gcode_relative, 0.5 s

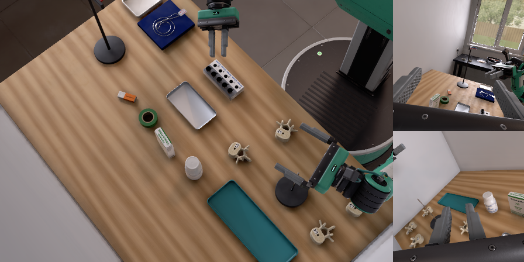R 569 -245 301, 76 60 -25, 55 -80 -26, 22. L 702 101 404, 12 -99 6, -99 -12 1, 110. Camera 1147 270 1657, -25 -28 -93, -65 76 -6

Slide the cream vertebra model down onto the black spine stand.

T1 G91 G1 X34.1 Y55.6 Z-10.2 A0.2 B10.2 C-17.6 S22.4
T2 G91 G1 X0.9 Y-9.1 Z101.1 A-8.1 B0.3 C0.2 S110.0
